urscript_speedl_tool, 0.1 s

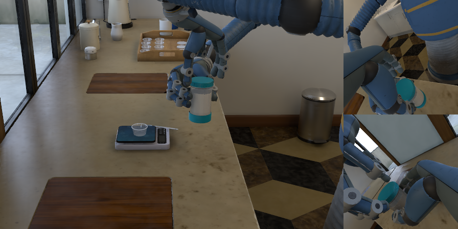R 90 554 1455, 32 27 -91, -94 0 -33, 63, tips 24 27 198, 42 115 200, 11 117 200, -19 69 90. L 104 475 1453, -2 100 0, -76 -2 -64, 108, tips 28 -6 198, 42 -139 200, 11 -139 200, -19 -67 100. Camera 717, 0 39 92, 100 0 0

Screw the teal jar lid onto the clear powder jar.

speedl(in_tool([-0.021, 0.023, -0.073, 0.00, 0.00, 0.00]), a=5) # right
rq_move(175) # right
set_thumb([0.000, 0.000, 0.000]) # right
set_index([0.000, 0.000, 0.000]) # right
set_middle([0.000, 0.000, 0.000]) # right
set_ring([0.000, 0.000, 0.000]) # right
speedl(in_tool([0.002, 0.003, -0.128, -0.02, 0.01, -0.34]), a=5) # left
rq_move(81) # left
set_thumb([0.000, 0.000, 0.000]) # left
set_index([0.000, 0.000, 0.000]) # left
set_middle([0.000, 0.000, 0.000]) # left
set_ring([0.000, 0.000, 0.000]) # left
